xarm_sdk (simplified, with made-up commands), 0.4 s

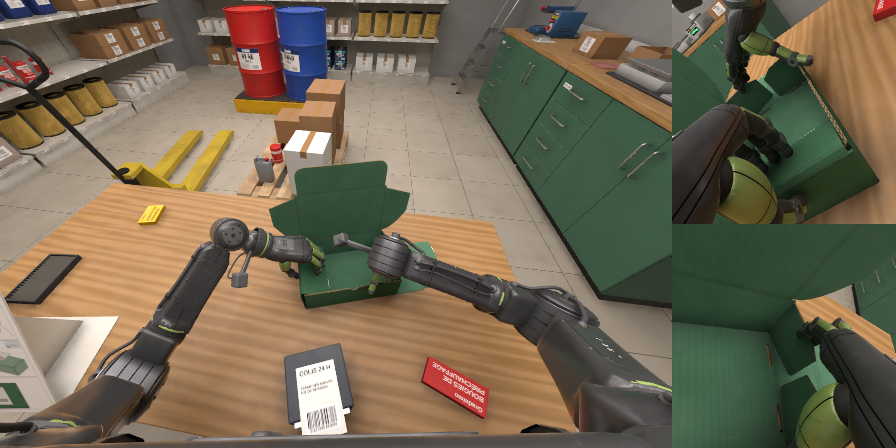R 437 -127 864, -1 1 -100, 90 -43 -2, 96, tips 16 -36 106, 22 128 108, 3 132 107, -12 131 104, -31 125 84. L 419 71 872, 2 -20 -98, -15 97 -20, 40, tips 15 -20 124, 21 -74 125, 4 -76 125, -13 -71 122, -27 -73 110. Base. Head -1 48. Camera 101 -1 1414, 67 -1 -74, -2 -100 0
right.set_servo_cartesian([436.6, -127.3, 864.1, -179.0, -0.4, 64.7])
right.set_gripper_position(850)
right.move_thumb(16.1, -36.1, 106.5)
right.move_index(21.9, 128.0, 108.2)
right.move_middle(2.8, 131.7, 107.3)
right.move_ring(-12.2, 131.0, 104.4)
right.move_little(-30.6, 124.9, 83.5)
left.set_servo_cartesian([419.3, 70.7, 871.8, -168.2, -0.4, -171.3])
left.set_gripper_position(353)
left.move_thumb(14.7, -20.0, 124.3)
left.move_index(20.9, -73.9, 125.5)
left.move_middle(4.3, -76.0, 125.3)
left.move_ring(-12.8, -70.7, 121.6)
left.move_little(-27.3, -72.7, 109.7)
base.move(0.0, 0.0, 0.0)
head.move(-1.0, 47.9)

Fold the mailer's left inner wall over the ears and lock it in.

right.set_servo_cartesian([436.6, -128.3, 861.5, -178.5, -0.2, 64.1])
right.move_thumb(17.4, -35.5, 106.9)
right.move_index(12.6, 138.0, 99.7)
right.move_middle(9.7, 121.3, 111.2)
right.move_ring(-12.1, 131.2, 104.3)
right.move_little(-30.3, 125.5, 82.9)
left.set_servo_cartesian([419.5, 68.9, 853.0, -178.8, -0.3, -167.3])
left.set_gripper_position(252)
left.move_thumb(15.8, -26.7, 123.5)
left.move_index(20.9, -68.0, 125.1)
left.move_middle(4.3, -72.8, 125.3)
left.move_ring(-12.4, -68.4, 120.6)
left.move_little(-27.2, -69.4, 109.2)
